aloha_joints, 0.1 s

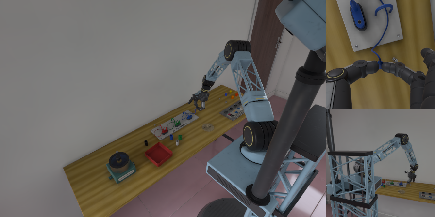R joints 36 57 8 87 15 36 -27, 744 -326 54, 15 22 -96, 95 -30 8, 4, tips 0 -15 159, 30 96 175, 0 12 161, -30 98 175. Torso joints 587. Base. Camera -171 717 1051, 65 -48 -59, -62 -79 -5
[0.634, 0.992, 0.139, 1.518, 0.255, 0.637, -0.471, 0.03, 0.000, -0.015, 0.159, 0.030, 0.096, 0.175, 0.000, 0.012, 0.161, -0.030, 0.098, 0.175, 0.587, 0.000, 0.000, 0.000]

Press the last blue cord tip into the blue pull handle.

[0.773, 1.076, 0.262, 1.421, 0.404, 0.851, -0.642, 0.00, 0.000, -0.002, 0.150, 0.030, 0.095, 0.176, 0.000, -0.008, 0.147, -0.030, 0.097, 0.176, 0.586, 0.000, 0.000, 0.000]
